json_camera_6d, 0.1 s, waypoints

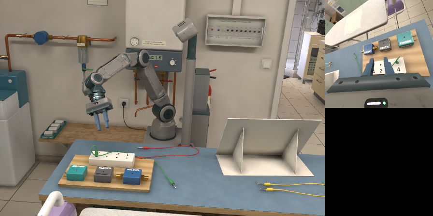R -262 82 1532, 24 92 -32, -93 31 19, 28. Base. Camera 1705, 4 -93 -36
{"arm": {"position": [-0.262, 0.082, 1.532], "rotation": [-0.270, -0.250, -0.930, -0.933, 0.308, 0.188], "gripper": 0.028}, "base": [0.000, 0.000, 0.000]}

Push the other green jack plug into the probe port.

{"arm": {"position": [-0.194, 0.116, 1.479], "rotation": [-0.760, 0.031, -0.650, -0.571, 0.447, 0.689], "gripper": 0.028}, "base": [0.000, 0.000, 0.000]}
